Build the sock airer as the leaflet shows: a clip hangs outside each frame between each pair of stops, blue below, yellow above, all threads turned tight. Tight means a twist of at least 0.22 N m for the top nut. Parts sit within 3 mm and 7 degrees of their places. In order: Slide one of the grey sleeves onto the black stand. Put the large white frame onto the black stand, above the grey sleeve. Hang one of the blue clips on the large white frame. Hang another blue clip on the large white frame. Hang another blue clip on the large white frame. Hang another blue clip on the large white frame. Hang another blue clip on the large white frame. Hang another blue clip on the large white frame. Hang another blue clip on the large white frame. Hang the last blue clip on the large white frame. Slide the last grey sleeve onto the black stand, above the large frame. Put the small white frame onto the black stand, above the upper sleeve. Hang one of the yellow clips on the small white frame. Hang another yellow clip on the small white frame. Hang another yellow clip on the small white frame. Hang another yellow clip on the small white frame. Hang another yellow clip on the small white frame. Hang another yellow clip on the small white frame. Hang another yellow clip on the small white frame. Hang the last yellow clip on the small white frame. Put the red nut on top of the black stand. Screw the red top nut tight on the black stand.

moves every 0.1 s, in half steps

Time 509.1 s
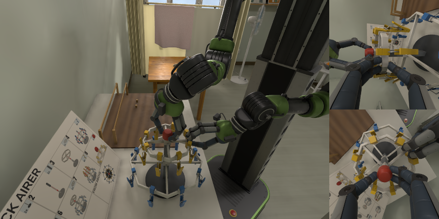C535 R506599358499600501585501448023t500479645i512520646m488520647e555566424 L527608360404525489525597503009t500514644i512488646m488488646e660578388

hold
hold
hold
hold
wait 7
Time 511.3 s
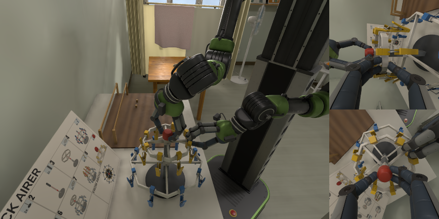C535 R506599358499600501585501448023t500479645i512520646m488520647e555566424 L527608360404525489525597503009t500514644i512488646m488488646e660578388

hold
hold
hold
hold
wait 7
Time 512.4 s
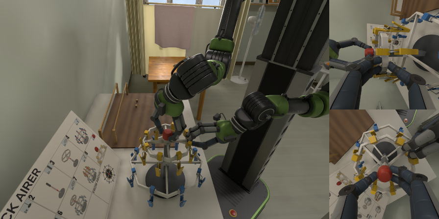C535 R506599358499600501585501448023t500479645i512520646m488520647e555566424 L527608360404525489525597503009t500514644i512488646m488488646e660578388

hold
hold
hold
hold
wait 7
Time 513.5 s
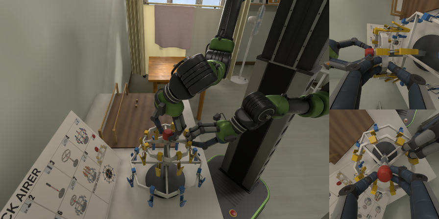C535 R506599358499600501585501448023t500479645i512520646m488520647e555566424 L527608360404525489525597503009t500514644i512488646m488488646e660578388

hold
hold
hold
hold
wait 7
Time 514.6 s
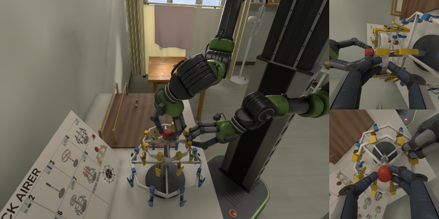C535 R506599358499600501585501448023t500479645i512520646m488520647e555566424 L527608360404525489525597503009t500514644i512488646m488488646e660578388

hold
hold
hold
Ri500483493m500483494
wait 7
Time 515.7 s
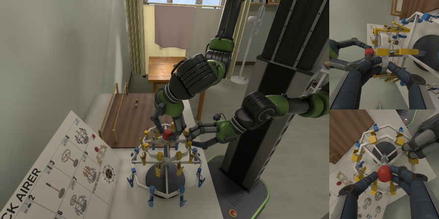C535 R506599358499600501585501448023t500479645i512519646m488520647e555566424 L527608360404525489525597503009t500514644i512488646m488488646e660578388

R503498501500500500500
hold
hold
hold
R503498501500500500500
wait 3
Rt500516494i500488496m500488496
Rt500505499i500496499m500496499
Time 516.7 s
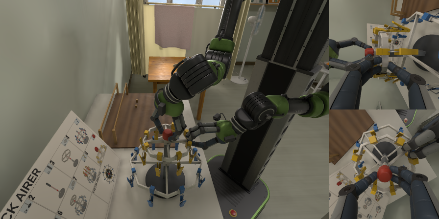C535 R506599358499600501585501448024t500479645i512520646m488520647e555566425 L527608360404525489525597503009t500514644i512488646m488488646e660578388

Rt500499500i500501500m500501500
Rt500498500i500502500m500502500
Rt500497500i500503500m500503500
Rt500497500i500505500m500505500
Rt500486500i500513500m500513500
Rt500486500i500515500m500515500
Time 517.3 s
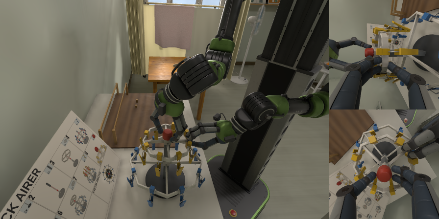C535 R506599358499600501585501448033t500474645i512524646m488525647e555566424 L527608360404525489525597503009t500514644i512488646m488488646e659578388

Rm500511500
hold
hold
hold
hold
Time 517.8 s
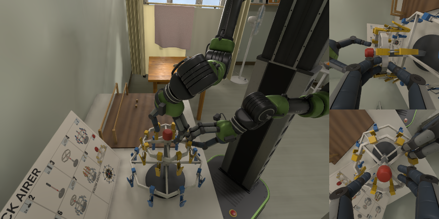C535 R506599358499600501585501448059t500461645i512538646m488538647e555566424 L527608360404525489525597503009t500514644i512488646m488488646e659578388

R502498499500498500500
hold
hold
R503498501498496501500
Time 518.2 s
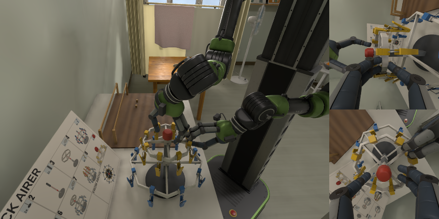C535 R506599357499600501586501448059t500461645i512538646m488538647e555566424 L527608360404525489525597503009t500514644i512488646m488488646e659578388

R503498503497484499500
R504498505499470498500
R505496506501460497500
R507496506501456497500
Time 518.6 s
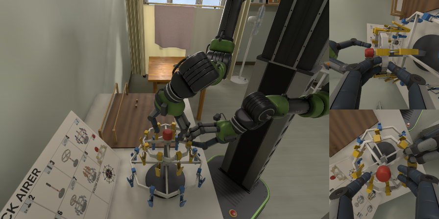C535 R507599358500600501592500461059t500461645i512538646m488538647e556567426 L527608360404525489525597503009t500514644i512488646m488488646e660578388

R507496506499454498500
R507498506499454498500
R505496506499456498500
R505498506501456497500
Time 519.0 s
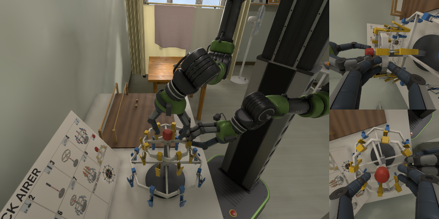C535 R508598358501600501600499491059t500461645i512538646m488538647e558570431 L527608360404525489525597503009t500514644i512488646m488488646e659578388

R505496506498456496500
R507498506498456496500
R507498506498456496500
R506496504499456498500
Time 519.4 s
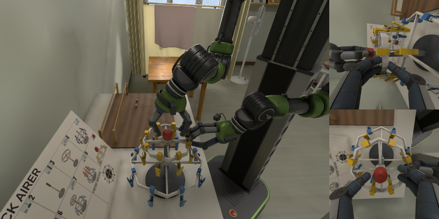C535 R509598359503600501598496518059t500461645i512538646m488538647e558571434 L527608360404525489525597503009t500514644i512488646m488488646e659578388

R507496506499456498500
R507496506499456498500
R505498506499456498500
R505498506501456497500
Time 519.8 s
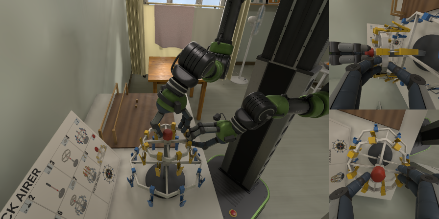C535 R509598360504600502590495543060t500461645i512538646m488538647e559573438 L527608360404525489525597503009t500514644i512488646m488488646e659578388

R507498506501456497500
R505496506499458498500
R500498515499472498500
R495498528499486498500t500502500 Li500519490m500514494
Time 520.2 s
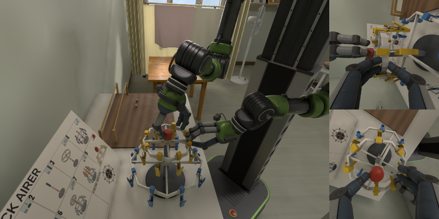C535 R509597361504600504578494562062t500459645i512538646m488538647e559574440 L527608360404525489525597503009t500514644i512488646m488488646e660578388

R499498536
R507500541500498500500t500504500
R520500535500498500500t500505500
R531500530t500507500
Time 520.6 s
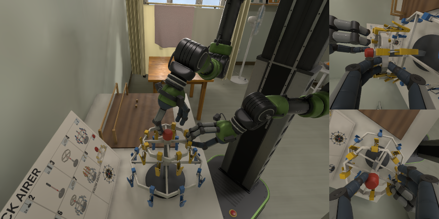C535 R510598367504600503577495563065t500455646i512538646m488538647e561575444 L527608360404526489525597503009t500515645i512489645m488488645e660578388

R540498515t500509500 L503498503
R545500502t500510500
R542500486499496498500t500510499
R537500475
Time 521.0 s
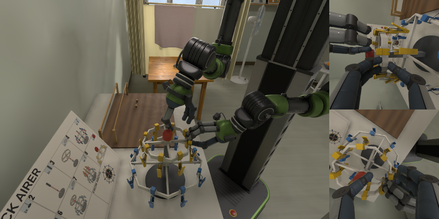C535 R515598368505600504577494563054t500467645i512538646m488538647e563576447 L527608360404525489525597503009t500515645i512488645m488488645e659578388

R524500465500496500500
R514500463t500496501
R500500465500498500500t500494501
R488500468t500492501
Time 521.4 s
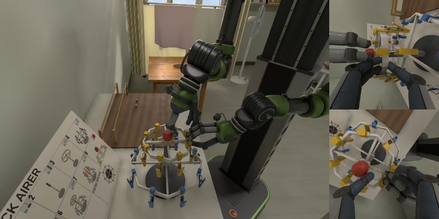C535 R518598362504600504576494565052t500470645i512538646m488539647e563575444 L527608360404525489525597503009t500515644i512488645m488488646e659578388

R476500476500498500500t500490501
R466500482t500488501
R458500495500500500500t500487501m500493499
R459500505t500488501m500487499
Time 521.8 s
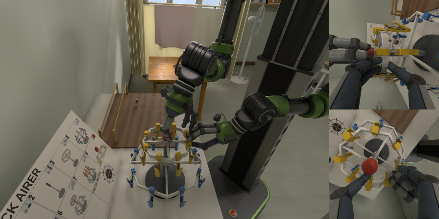C535 R514598359505600504574494567067t500459646i512538646m488548647e560574440 L527608359404526489525597503009t500514644i512488645m488488646e659578388

R469498509t500492500m500483499
R487498510t500497500m500491499
Rt500502500m500499500
Rt500505500m500503501
